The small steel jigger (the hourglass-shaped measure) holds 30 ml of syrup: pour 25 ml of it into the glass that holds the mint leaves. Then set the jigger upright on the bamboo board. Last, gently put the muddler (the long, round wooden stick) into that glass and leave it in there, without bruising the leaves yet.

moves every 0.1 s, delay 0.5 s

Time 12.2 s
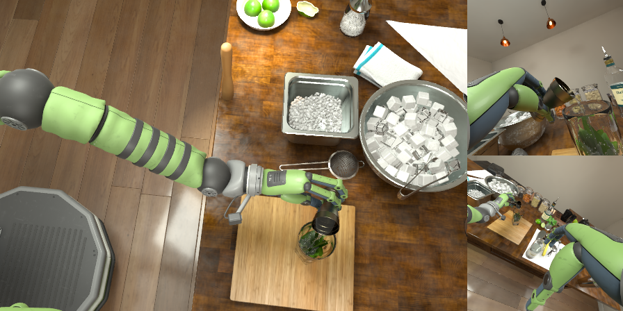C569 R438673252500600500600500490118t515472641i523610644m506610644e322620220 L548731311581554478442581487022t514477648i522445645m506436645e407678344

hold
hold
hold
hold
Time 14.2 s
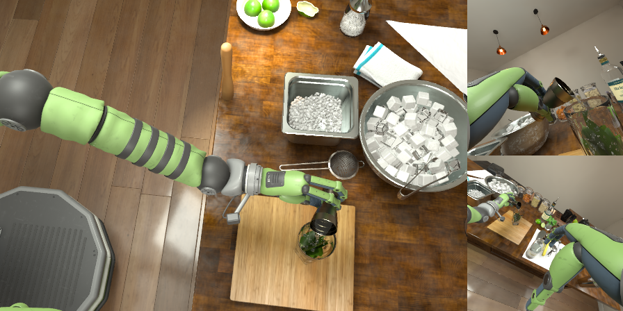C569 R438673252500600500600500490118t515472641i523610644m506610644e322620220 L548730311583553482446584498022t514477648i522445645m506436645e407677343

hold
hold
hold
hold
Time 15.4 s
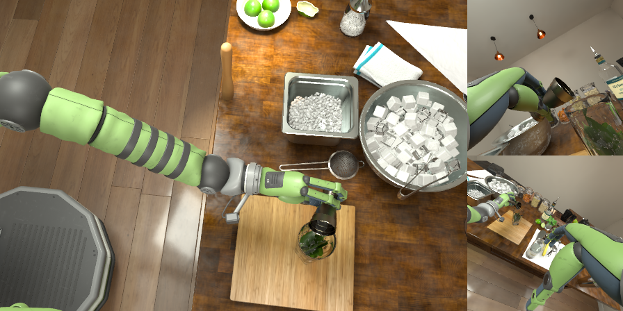C569 R438673252500600500600500490118t515472641i523610644m506610644e322620220 L547729311584552483448585503022t514477648i522445645m506436645e407677343

L499505500477500509500
L499505500476500509500
L499506501476500509500
L499507502476500509500
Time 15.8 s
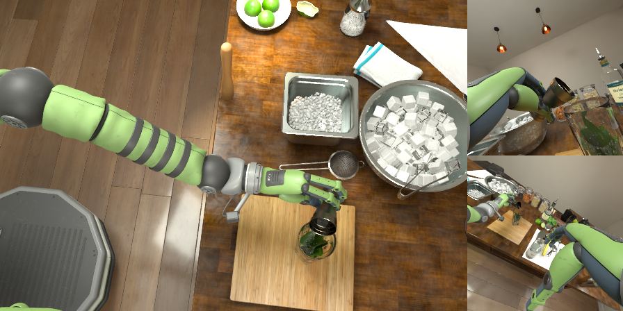C569 R438673252500600500600500490118t515472641i523610644m506610644e322620220 L547731311582553477444583492022t514477648i522445645m506436645e407677345

L500508504476500509500
L500509505476500509500
L501510506476500509500
L501511507476500509500
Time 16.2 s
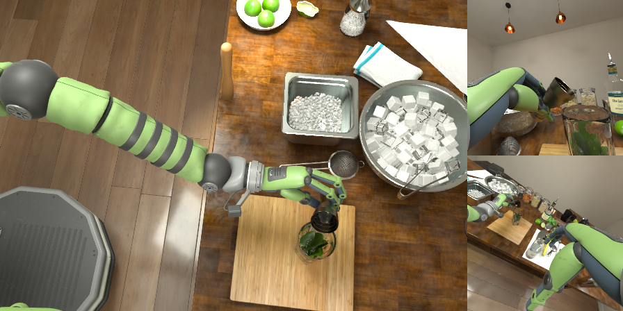C569 R438673252500600500600500490118t515472641i523610644m506610644e322620220 L547733310577553464437573473022t514477648i522445645m506436645e408678349

L501510507476500509500
L500509506476500509500
L500508504477500508500
L499507502479500507500
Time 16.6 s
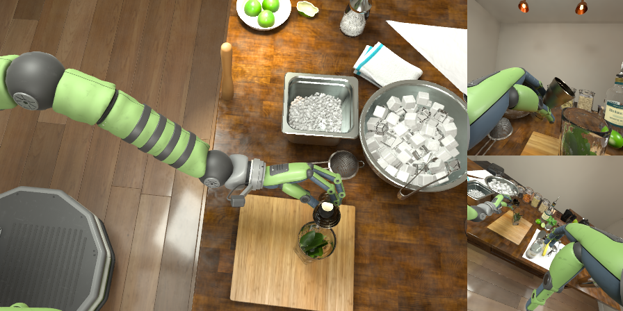C569 R438673252500600500600500490118t515472641i523610644m506610644e322620220 L547736311572549450431557456022t514477648i522445645m506436645e410680355

L499505500482500506500
L499503500487500505500
L498501499491501504500
hold
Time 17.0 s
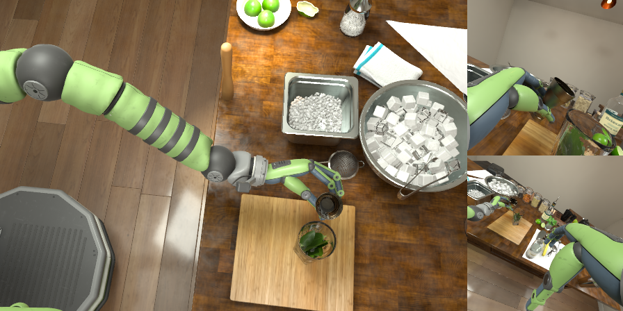C569 R438673252500600500600500490118t515472641i523610644m506610644e322620220 L548739312567540437426534442022t514477648i522445645m506436645e412685362

L498499500497500501500
hold
L499499501
hold
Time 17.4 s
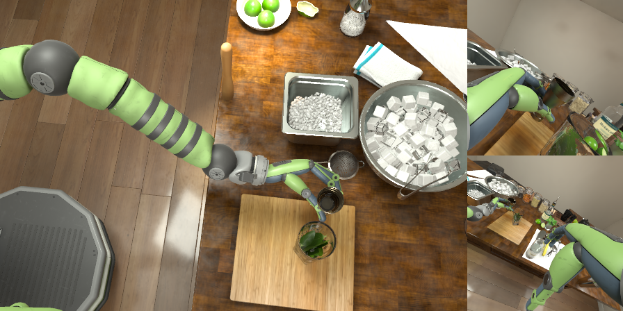C569 R438673252500600500600500490118t515472641i523610644m506610644e322620220 L548740312565533432424520438022t514477648i522445645m506436645e413687365

L499499500
hold
hold
hold
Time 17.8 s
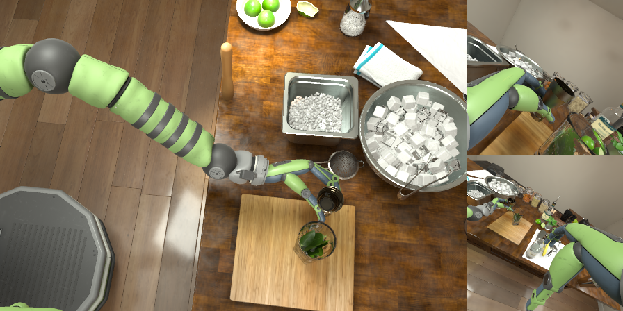C569 R438673252500600500600500490118t515472641i523610644m506610644e322620220 L547741311564532430424517438022t514477648i522445645m506436645e413687367

hold
hold
Lt503475498i497523489m500513494
hold
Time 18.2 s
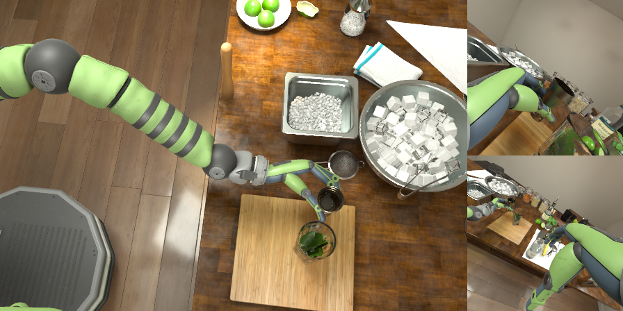C569 R438673252500600500600500490118t515472641i523610644m506610644e322620220 L547741311564532430424517437022t514477648i522445645m506436645e413688366

hold
hold
hold
hold
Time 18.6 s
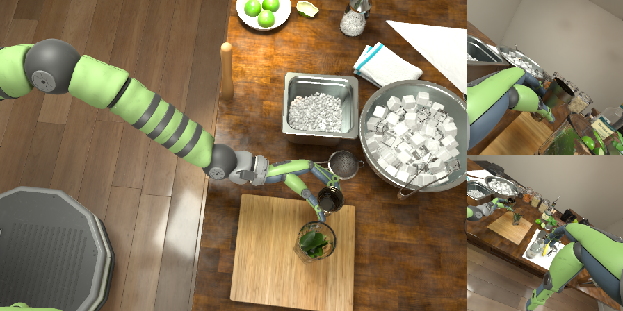C569 R438673252500600500600500490118t515472641i523610644m506610644e322620220 L547741311564532430424517437021t514477648i522445645m506436645e413688366

hold
hold
hold
hold
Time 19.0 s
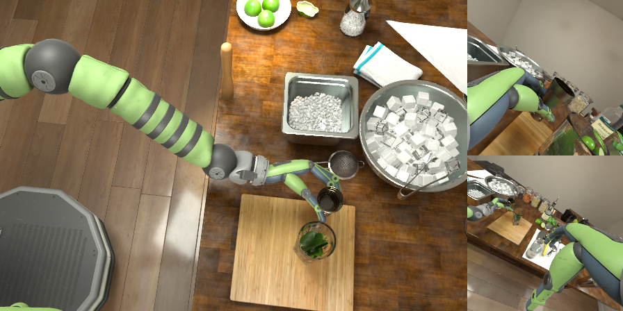C569 R438673252500600500600500490118t515472641i523610644m506610644e322620220 L547741311564532430424517437021t514476648i523445645m506436644e413688366

hold
hold
hold
hold
